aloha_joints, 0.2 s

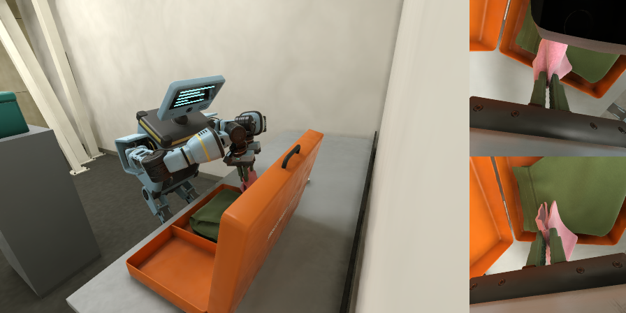R joints 128 19 -79 78 -85 97 131, 575 -60 217, 6 13 -99, -94 -34 -10, 8. L joints 127 16 -76 87 90 -100 1, 539 29 216, 13 -6 -99, -94 -33 -10, 8. Torso joints 361. Base. Camera 1106 -734 678, -60 70 -39, 78 63 -7
[2.214, 0.275, -1.333, 1.522, 1.564, -1.749, 0.012, 0.07, 2.233, 0.326, -1.372, 1.369, -1.483, 1.694, 2.286, 0.08, 0.361, 0.000, 0.000, 0.000]

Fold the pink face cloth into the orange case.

[2.215, 0.274, -1.333, 1.522, 1.564, -1.749, 0.009, 0.04, 2.233, 0.328, -1.371, 1.371, -1.483, 1.694, 2.289, 0.05, 0.361, 0.014, -0.035, -0.027]
